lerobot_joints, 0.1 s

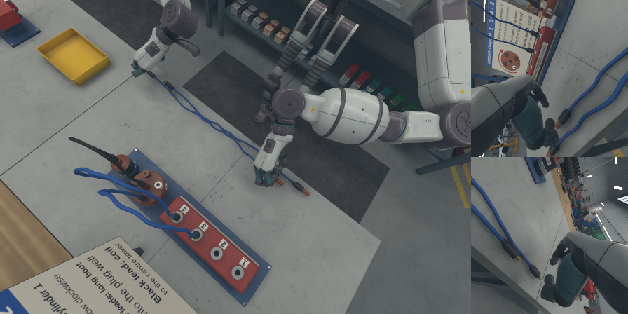R joints 102 59 -93 114 29 -88 51, 720 -375 49, -2 -59 -81, 100 -3 0, 13, tips 25 34 133, 26 82 135, 9 54 92. L joints 91 47 -79 111 23 -97 46, 743 268 49, 3 59 -80, -100 4 -1, 17, tips 24 -32 134, 25 -84 135, 9 -54 92. Torso joints 464. Base. Camera 994 231 719, -31 -16 -94, -64 77 8
{"right_j1.pos": 102.4, "right_j2.pos": 58.6, "right_j3.pos": -93.4, "right_j4.pos": 113.7, "right_j5.pos": 29.1, "right_j6.pos": -87.8, "right_j7.pos": 51.1, "right_grip.pos": 11, "right_thumb_x.pos": 24.6, "right_thumb_y.pos": 34.4, "right_thumb_z.pos": 133.4, "right_index_x.pos": 26.0, "right_index_y.pos": 81.6, "right_index_z.pos": 134.9, "right_middle_x.pos": 8.9, "right_middle_y.pos": 53.9, "right_middle_z.pos": 92.4, "left_j1.pos": 91.4, "left_j2.pos": 46.9, "left_j3.pos": -79.5, "left_j4.pos": 111.4, "left_j5.pos": 22.9, "left_j6.pos": -96.6, "left_j7.pos": 45.7, "left_grip.pos": 14, "left_thumb_x.pos": 24.3, "left_thumb_y.pos": -32.1, "left_thumb_z.pos": 133.7, "left_index_x.pos": 25.4, "left_index_y.pos": -83.8, "left_index_z.pos": 135.4, "left_middle_x.pos": 8.9, "left_middle_y.pos": -54.4, "left_middle_z.pos": 92.4, "t1.pos": 464.3, "forward.pos": 0.0, "left.pos": 0.0, "turn_left.pos": 0.0}

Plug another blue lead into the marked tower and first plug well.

{"right_j1.pos": 101.9, "right_j2.pos": 58.5, "right_j3.pos": -94.0, "right_j4.pos": 113.5, "right_j5.pos": 28.4, "right_j6.pos": -86.9, "right_j7.pos": 51.4, "right_grip.pos": 11, "right_thumb_x.pos": 24.4, "right_thumb_y.pos": 35.1, "right_thumb_z.pos": 132.7, "right_index_x.pos": 25.7, "right_index_y.pos": 81.1, "right_index_z.pos": 134.8, "right_middle_x.pos": 8.9, "right_middle_y.pos": 54.0, "right_middle_z.pos": 92.5, "left_j1.pos": 90.7, "left_j2.pos": 46.9, "left_j3.pos": -80.2, "left_j4.pos": 111.2, "left_j5.pos": 22.2, "left_j6.pos": -95.7, "left_j7.pos": 46.2, "left_grip.pos": 14, "left_thumb_x.pos": 24.0, "left_thumb_y.pos": -31.4, "left_thumb_z.pos": 132.9, "left_index_x.pos": 25.4, "left_index_y.pos": -83.9, "left_index_z.pos": 135.3, "left_middle_x.pos": 8.9, "left_middle_y.pos": -54.5, "left_middle_z.pos": 91.9, "t1.pos": 464.5, "forward.pos": 0.1, "left.pos": -0.2, "turn_left.pos": 0.0}
